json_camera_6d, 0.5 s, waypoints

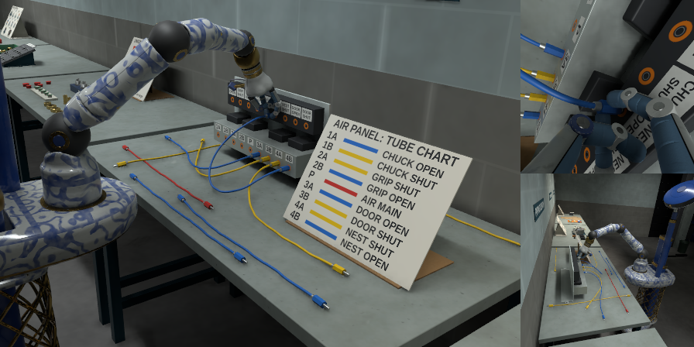R 30 -184 1652, 33 76 56, 74 -58 34, 20, tips 0 29 102, 14 0 144, -11 1 142. Base. Camera 609, 2 -93 -36
{"arm": {"position": [0.030, -0.184, 1.652], "rotation": [-0.579, -0.307, 0.755, 0.745, -0.576, 0.337], "gripper": 0.020, "thumb": [0.000, 0.029, 0.102], "index": [0.014, 0.000, 0.144], "middle": [-0.011, 0.001, 0.142]}, "base": [0.000, 0.000, 0.000]}

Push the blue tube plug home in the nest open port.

{"arm": {"position": [0.031, -0.184, 1.652], "rotation": [-0.580, -0.306, 0.755, 0.744, -0.576, 0.338], "gripper": 0.030, "thumb": [0.000, 0.027, 0.100], "index": [0.018, 0.008, 0.146], "middle": [-0.018, 0.008, 0.145]}, "base": [0.000, 0.000, 0.000]}
